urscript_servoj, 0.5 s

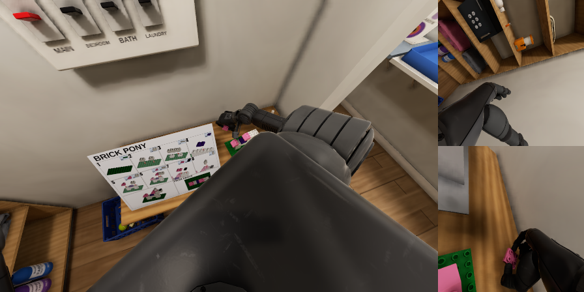R joints -19 45 0 103 41 -42 -15, 350 -403 759, 7 -17 -98, 93 37 0, 16, tips 17 25 107, 17 67 108, 7 45 63, -10 41 57, -22 41 52. L joints 11 37 -9 123 -16 -62 163, 534 356 1128, 97 -21 13, -25 -88 40, 96, tips 15 12 123, 21 -106 124, 4 -106 125, -13 -107 122, -28 -104 102. Torso joints 364. Base. Head -44 62. Camera 38 -46 1437, 33 -33 -88, -69 -72 0
servoj([-0.3396, 0.7822, 0.0071, 1.8008, 0.7171, -0.7311, -0.2685]) # right
rq_move(213) # right
set_thumb([0.017, 0.025, 0.107]) # right
set_index([0.017, 0.067, 0.108]) # right
set_middle([0.007, 0.045, 0.063]) # right
set_ring([-0.010, 0.041, 0.057]) # right
set_little([-0.022, 0.041, 0.052]) # right
servoj([0.1911, 0.6453, -0.1489, 2.1388, -0.2756, -1.0771, 2.8508]) # left
rq_move(0) # left
set_thumb([0.015, 0.012, 0.123]) # left
set_index([0.021, -0.106, 0.124]) # left
set_middle([0.004, -0.106, 0.125]) # left
set_ring([-0.013, -0.107, 0.122]) # left
set_little([-0.028, -0.104, 0.102]) # left
set_torso([0.364])
set_base([0.000, 0.000, 0.0000])
set_head([-0.7681, 1.0805])

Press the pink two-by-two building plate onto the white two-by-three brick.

servoj([-0.6148, 0.6628, 0.3855, 2.1595, 0.5796, -1.0333, 0.1619]) # right
rq_move(253) # right
set_thumb([0.018, 0.031, 0.105]) # right
set_index([0.018, 0.060, 0.105]) # right
set_ring([-0.010, 0.043, 0.056]) # right
set_little([-0.021, 0.041, 0.051]) # right
set_base([0.000, 0.000, -0.0003])
set_head([-0.7660, 1.0796])
